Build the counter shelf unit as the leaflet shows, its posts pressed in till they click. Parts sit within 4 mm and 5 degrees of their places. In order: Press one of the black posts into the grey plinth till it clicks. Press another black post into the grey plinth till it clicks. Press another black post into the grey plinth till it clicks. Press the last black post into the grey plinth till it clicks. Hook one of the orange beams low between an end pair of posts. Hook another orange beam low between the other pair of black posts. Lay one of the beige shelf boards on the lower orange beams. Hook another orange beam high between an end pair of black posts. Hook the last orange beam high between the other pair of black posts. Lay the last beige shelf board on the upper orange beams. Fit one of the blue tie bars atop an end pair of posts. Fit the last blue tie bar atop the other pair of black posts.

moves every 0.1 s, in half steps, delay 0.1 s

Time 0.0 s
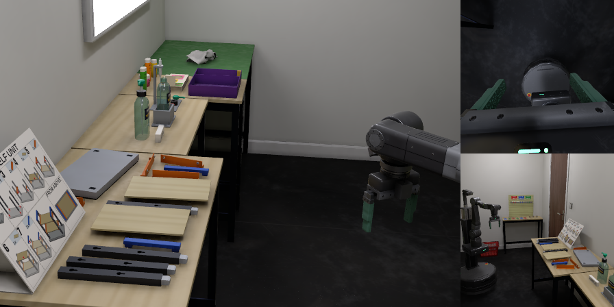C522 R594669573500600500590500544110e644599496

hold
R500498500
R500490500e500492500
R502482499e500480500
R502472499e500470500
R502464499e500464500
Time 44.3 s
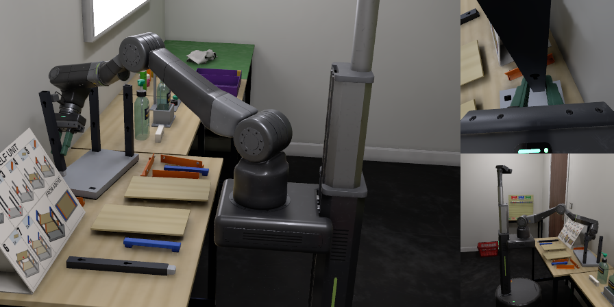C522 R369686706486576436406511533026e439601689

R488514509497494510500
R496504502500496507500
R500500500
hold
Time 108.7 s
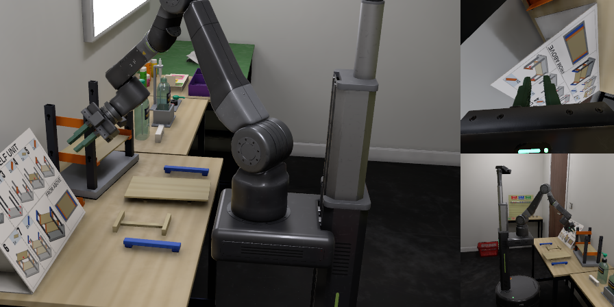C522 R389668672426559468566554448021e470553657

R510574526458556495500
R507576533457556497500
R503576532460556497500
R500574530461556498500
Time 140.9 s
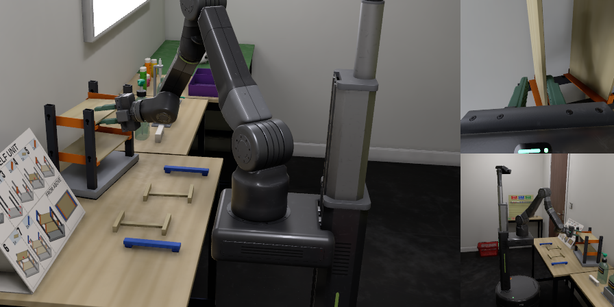C522 R397658721405521525520598494031e481561679

R533506487
R549496485501498498504
R557496486506492495500
R562508492514482485500
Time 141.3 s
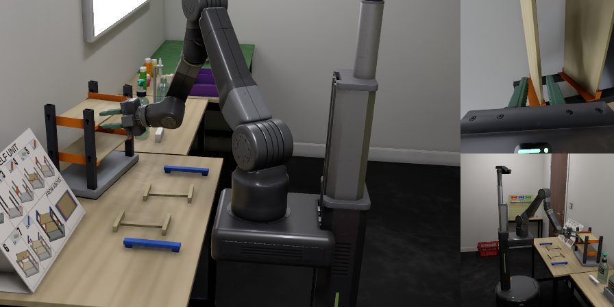C522 R403661720405521525520598494030e483561681

R567520501525472474500
R571532512531462466500
R574544519533456460500
R575552527534456456500
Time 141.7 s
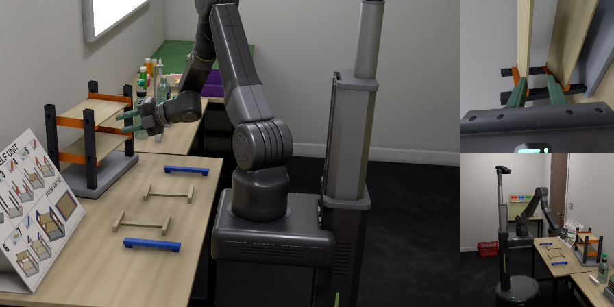C522 R417665720406534510535592515034e491558682

R576556533534456456500
R576556536533456454500
R576556539534456453500
R575554540532456452500
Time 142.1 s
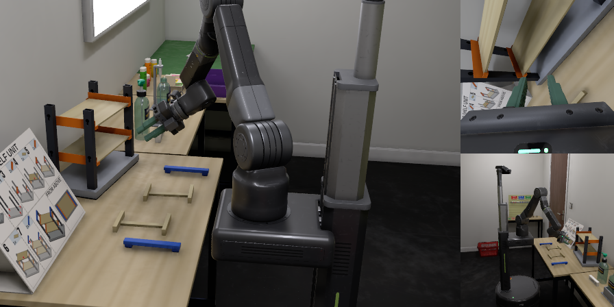C522 R434677727421561493550570550034e493560684

R575552543529456452500
R577550547529454452500
R576550549529454452500
R573548549529454452500
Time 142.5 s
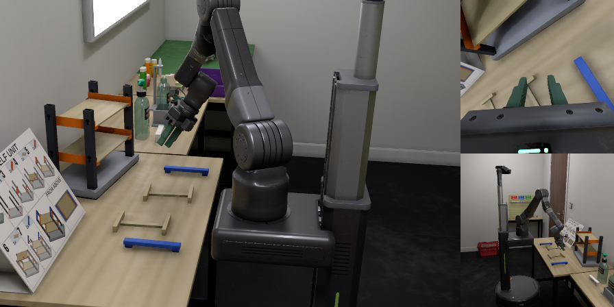C522 R450688736450586488547539580034e491563687

R569546548527456452500
R559542545523458457500
R544540534518464463500
R528534522514472473500
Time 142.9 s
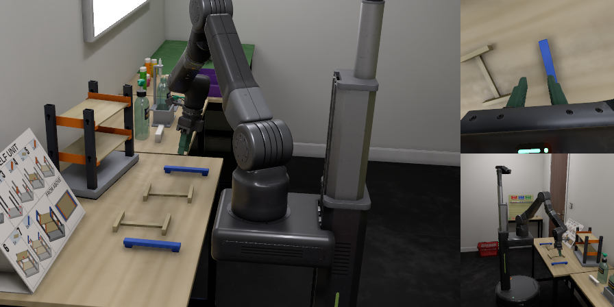C522 R465698746484599494525510596034e486569691

R517522513509480482500
R508512506506488489500
R504504501
hold
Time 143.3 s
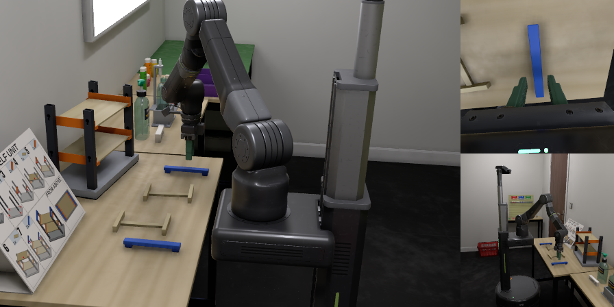C522 R469703750499600499511501599034e482573693

hold
hold
R500518497
R501538498
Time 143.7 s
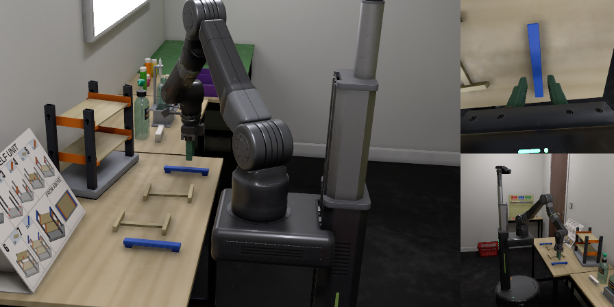C522 R469704750500600500510500599034e482573693

R501548498500502497500
R501546498
R501542498
R501532498
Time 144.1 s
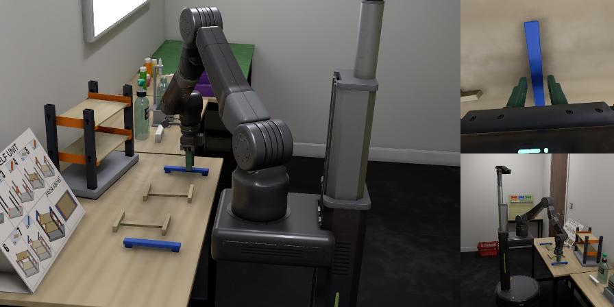C522 R469714750501600500511500599034e479580696

R501516498
hold
R501500498
R501498498502500501466
R501498498
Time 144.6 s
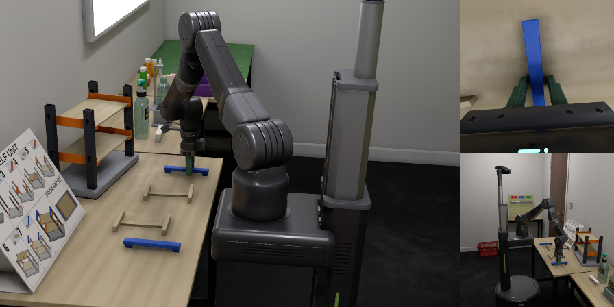C522 R469718750501600500511500599034e478583698

R501498498500500500500
hold
hold
hold
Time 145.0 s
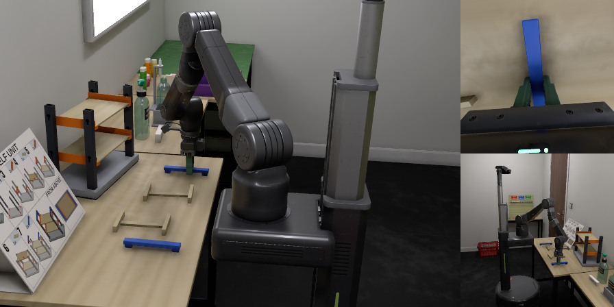C522 R469718750501600500511500599019e478583698

R501494498
R501472498
R501446498
R500434497
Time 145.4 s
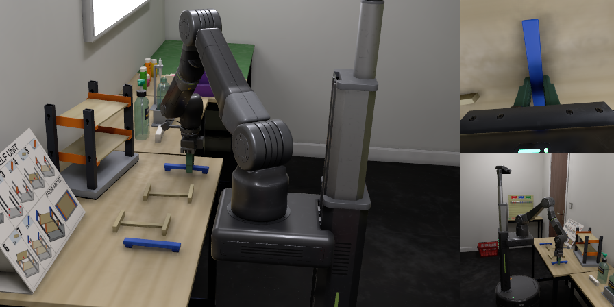C522 R470714750501600500511500599019e479581697

R500438497
R501462498
R501486498
R501498498
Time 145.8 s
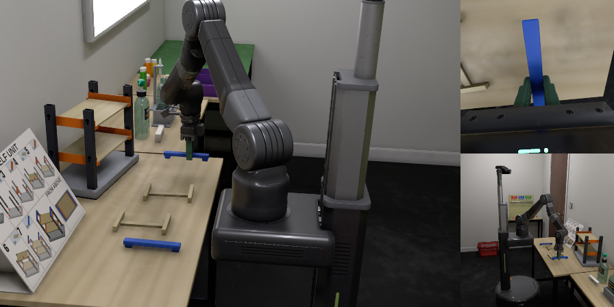C522 R469704750501600500511500599019e481574693

hold
R500494497
R492478494500502500500
R481456488
R464428477498504499500
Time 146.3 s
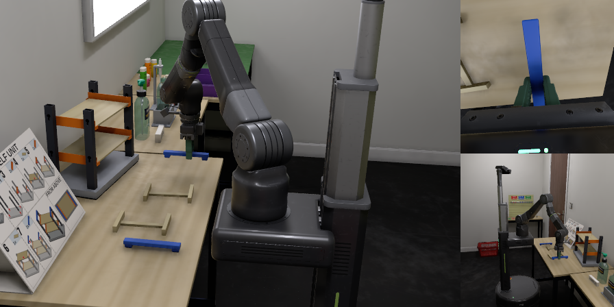C522 R469702750501600500512500599019e481573692

R449408468497506500500
R437400461497504500500
R432402457497504500500
R429404458497504500500
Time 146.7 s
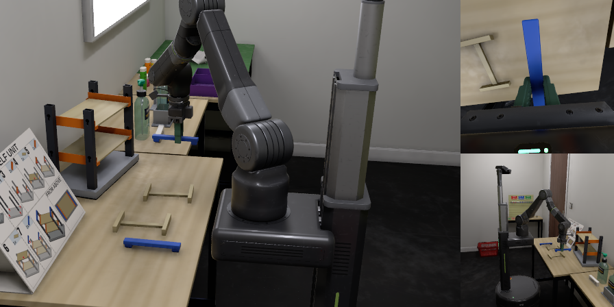C522 R458685744501600499515501599019e480562681

R427404457499504502500
R425406453500504503500
R422412450500504503500
R415420452
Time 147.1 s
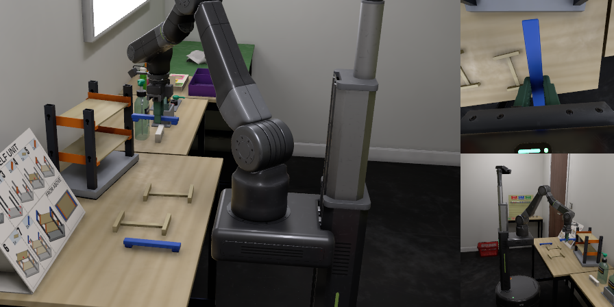C522 R442664735500600498518502598019e478554668

R408428452499502502500
R401438451500502503500
R397446451500504503500
R395454449500504503500
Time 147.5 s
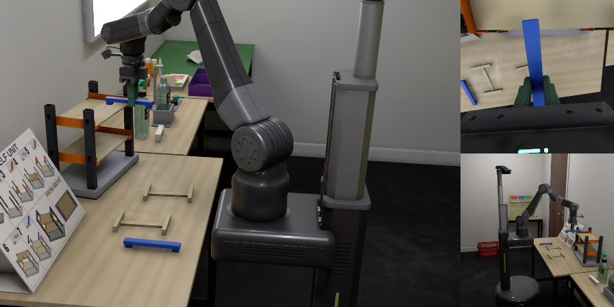C522 R423649725499600498520502598019e474551658

R394458448
R396464448503502502500
R401470449503504502500
R417486454502504501500
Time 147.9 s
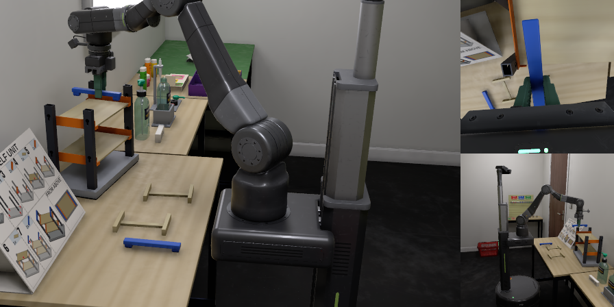C522 R399640714498600499522501598019e465554653

R433502463501504498500
R455514473500504497500
R475514483498504499500
R491508493
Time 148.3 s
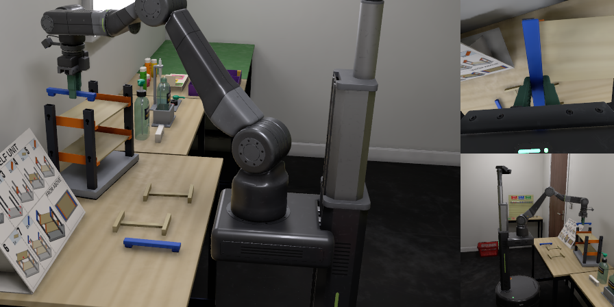C522 R384640706499600500525500597019e456560650

hold
hold
hold
R504506498501500498500
R504514498
